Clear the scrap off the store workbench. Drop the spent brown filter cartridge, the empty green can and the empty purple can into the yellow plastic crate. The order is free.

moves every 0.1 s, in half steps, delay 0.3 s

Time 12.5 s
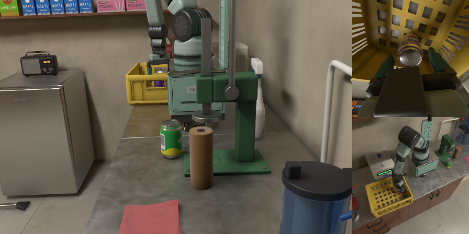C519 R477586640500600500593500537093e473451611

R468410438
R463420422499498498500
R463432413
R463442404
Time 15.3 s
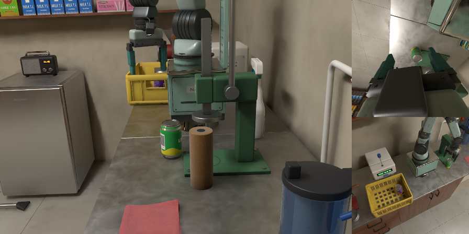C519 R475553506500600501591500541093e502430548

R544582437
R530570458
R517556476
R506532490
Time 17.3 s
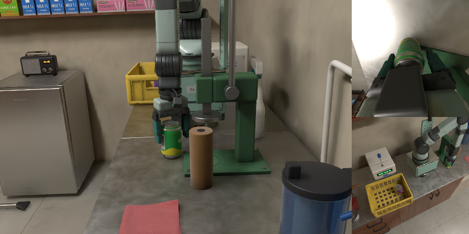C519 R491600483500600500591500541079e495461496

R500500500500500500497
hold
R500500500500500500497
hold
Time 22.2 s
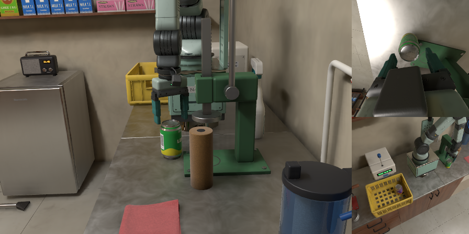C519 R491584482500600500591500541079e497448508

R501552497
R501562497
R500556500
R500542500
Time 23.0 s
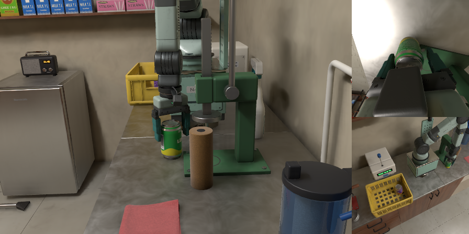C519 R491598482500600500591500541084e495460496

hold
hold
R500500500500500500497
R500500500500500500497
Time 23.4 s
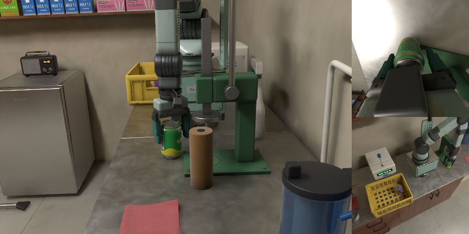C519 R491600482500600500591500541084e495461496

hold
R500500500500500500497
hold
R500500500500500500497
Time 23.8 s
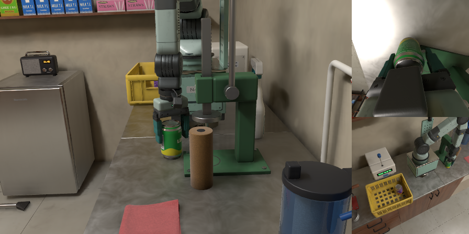C519 R491600482500600500591500541078e495461496

hold
R500500500500500500497
hold
R500500500500500500497
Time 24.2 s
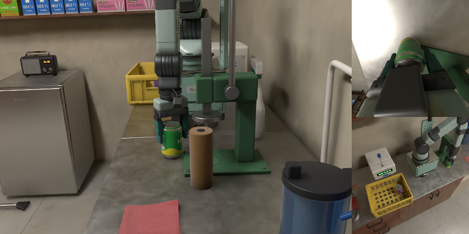C519 R491600482500600500591500541072e495461496

hold
R500500500500500500497
hold
R500500500500500500497
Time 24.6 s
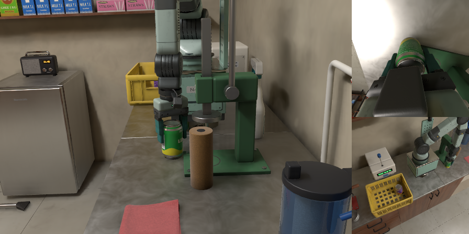C519 R491600482500600500591500541066e495461496

R500500500500500500497
R500500500500500500497
R500500500500500500497
hold
R500500500500500500497
R500490500
R499474498
R499456498
R500442500
R500440500
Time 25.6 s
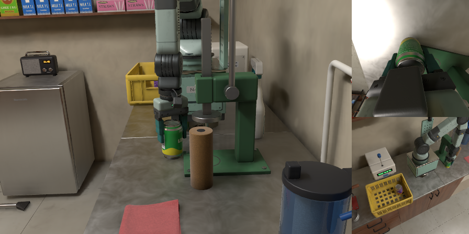C519 R491599482500600500591500541065e495460496

R500448500
R500468500e495478530
R500488500e490492512
R500498500e496500502
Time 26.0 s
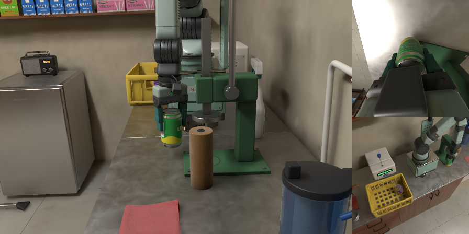C519 R491589482500600500591500541065e497451504

hold
hold
R486486512
R470470524
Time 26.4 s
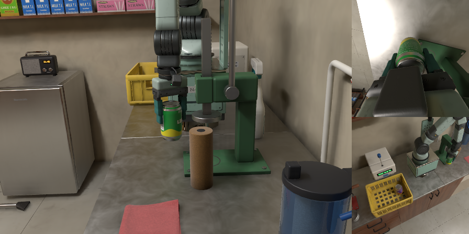C519 R491584482500600500591500541065e496448508

R455450539
R445436550
R439428560
R441428566
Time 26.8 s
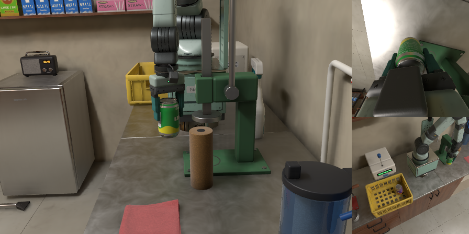C519 R488581484500600500591500541065e495446512

R446428570502498499500
R449428573
R455430579
R459432583500500500500
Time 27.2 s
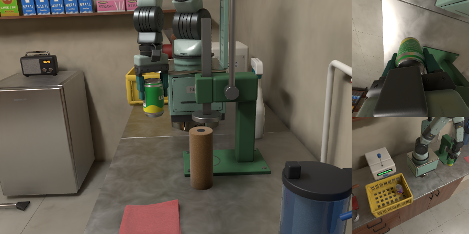C519 R476567496500600500591500541065e492436532

R464438588
R465442591
R466448598
R467454599
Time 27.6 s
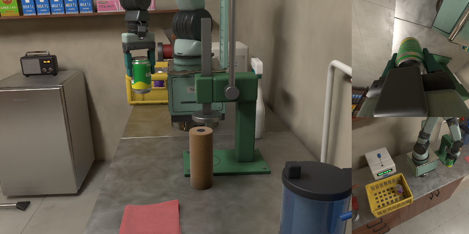C519 R467552513500600500591500542065e500429551

R470460605
R474464607
R480472611
R485480613
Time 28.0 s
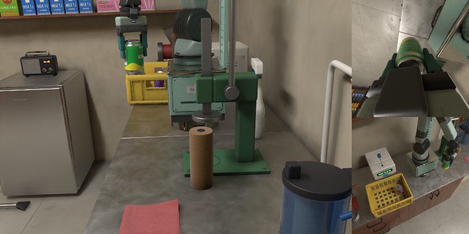C519 R460541532500600499591500542065e512428564

R493488615
R500494616
R508504613
R513510614
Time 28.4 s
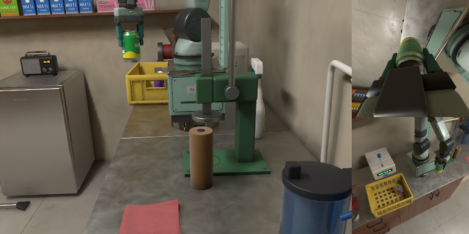C519 R456535555500600499591500542065e520428569

R518516616
R521518613
R523522612
R525526613
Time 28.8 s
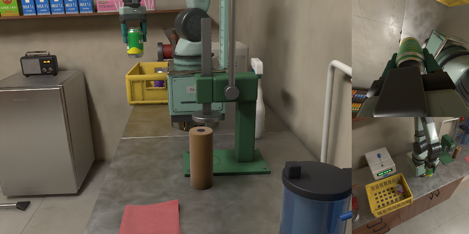C519 R458535579500600499591500542065e523428570

R526530610
R526532610
R525534611502498499500
R524538609
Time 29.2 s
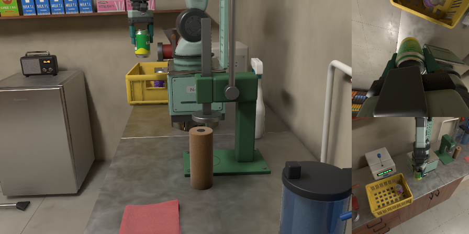C519 R463539602500600499591501542065e516428570

R523542612
R521544608504500500500e397540563
R518546607
R515548605
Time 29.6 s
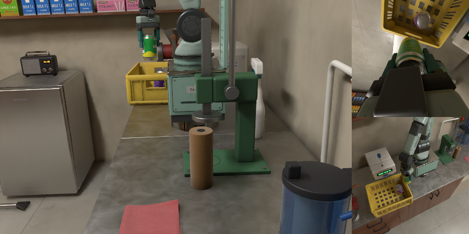C519 R468546624500600499590501543065e494430573

R511550602
R508552601
R507556602
R505560598
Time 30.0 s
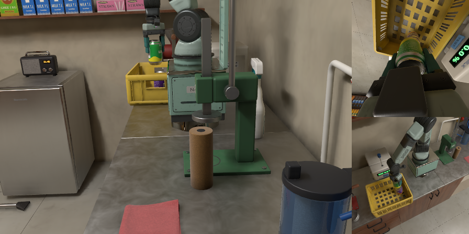C519 R472556647500600500590500543065e476439589

R503570595
R502576589500498500500
R501582573
R500588563
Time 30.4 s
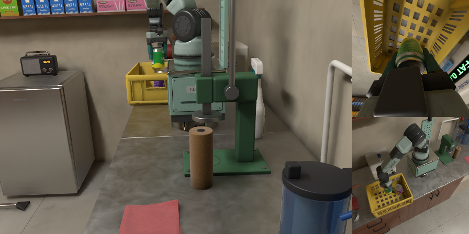C519 R474567668500600500590500543065e469452609

R498582541503500501500
R498570523e491556536
R498550510
R497530504502500499529
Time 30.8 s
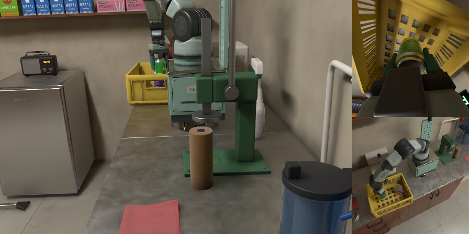C519 R475584684500600499590500543065e468469626

R498512501
hold
R500500500
hold
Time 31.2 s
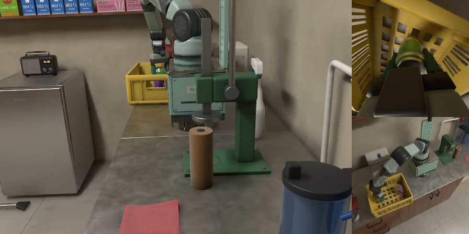C519 R475595687500600500590500543065e466478631

hold
hold
hold
R500478500
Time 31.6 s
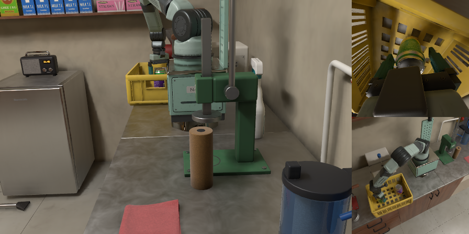C519 R475596687500600500590500543094e466478631

R500452500
R499420498
R500402491498498501500
R495392471497494499500
R491400451496492497500
R485408431496488497500
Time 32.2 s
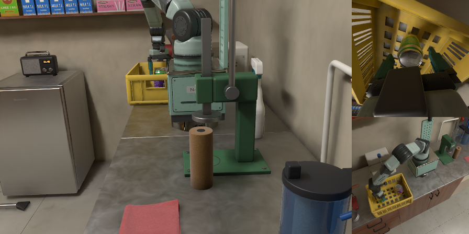C519 R475587687500600500590500543094e467472628

R485418422496486497500
R484428412495484498500
R483434403495484498500
R481444395494482496500e521444409
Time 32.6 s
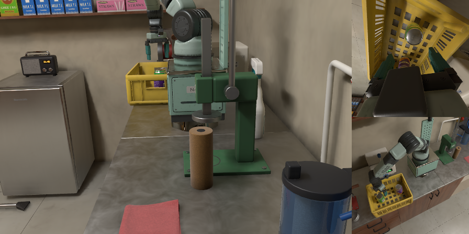C519 R473566678501600499588500548094e469456614

R480452394496482496500
R481460391496482496500
R482462388494480496500
R481466386494480496500
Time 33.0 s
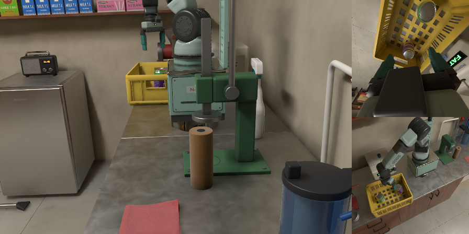C519 R469552658503600496581500558094e473443596

R481468386496480496500
R482472384496480496500
R483474387495482494500
R485476386495482494500
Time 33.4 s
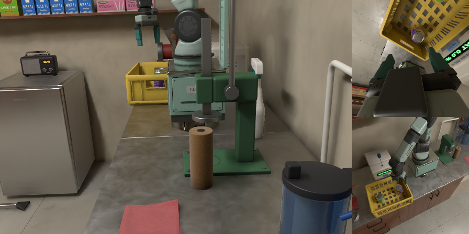C519 R465544635506600494572500569094e484434579

R484476385496480496500
R486478384496480496500
R488480387496480496500
R490482386496480496500
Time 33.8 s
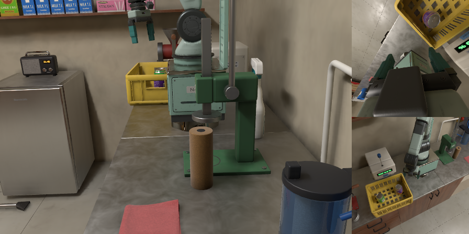C519 R462538612511599493562499578094e500429570

R492484383495480494500
R494486382495480494500
R499488382496480496500
R504492384496480496500
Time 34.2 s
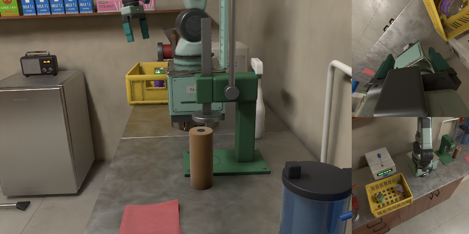C519 R459534588515599493550499587094e512428569

R508494382496480496500
R510498383495480494500
R515500383496480493500
R518504385496480493500
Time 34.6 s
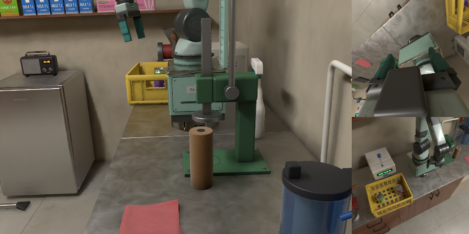C519 R459531563520598493536499593094e515428568

R522506384497480495500
R525508382497480495500
R528510383497480495500
R528512387496480493500
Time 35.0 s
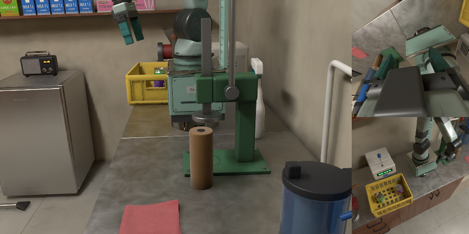C519 R462531539525597496522499597094e511428564

R532512385496480493500
R533516387497480495500
R534518389497482495500
R534522391497482495500e464522429
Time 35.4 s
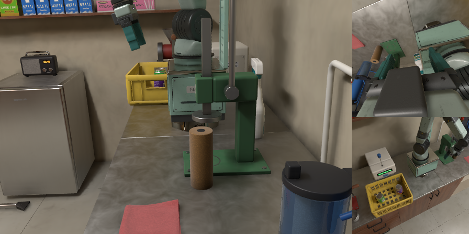C519 R467533518528596499509499600094e503428556

R539526391499480494500
R542532392499480494500
R541536394499482494500
R543538400499482494500
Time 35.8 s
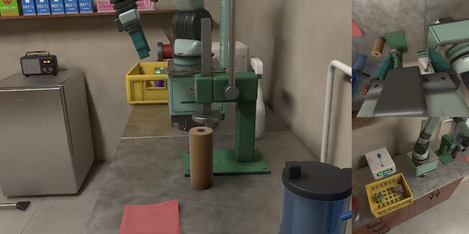C519 R475536493532595503493499600094e495432544

R544542401500482496500
R546546401500482496500
R547550402500482496500
R546552409499482494500
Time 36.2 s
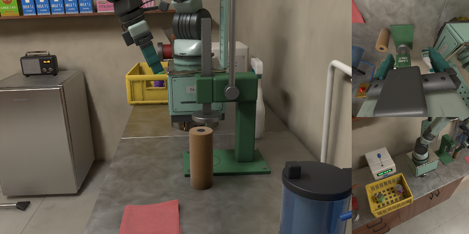C519 R484543471536593508479499598094e488439526

R548556413500484496500
R548562422500484496500
R547566434500486496500
R537560459499492498500
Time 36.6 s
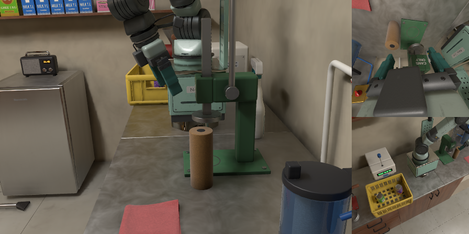C519 R494553451537592514466499594094e486452508

R526548480497496499500
R512526492
R504510498500500500500
R500500500
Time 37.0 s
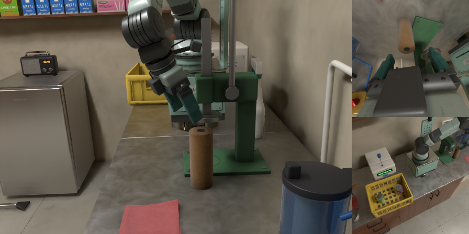C519 R504566438538590519457499590094e487467494

hold
R500502500
R506516504
R516534505
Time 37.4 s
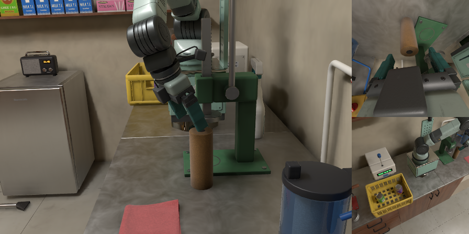C519 R505570437538591519457500590094e488469492

R525554510
R529566512
R529564512
R523554511
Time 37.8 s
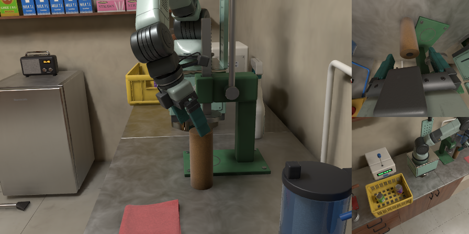C519 R507574437538591519457500590094e488470491

R518538509
R512526505
R505512502
hold
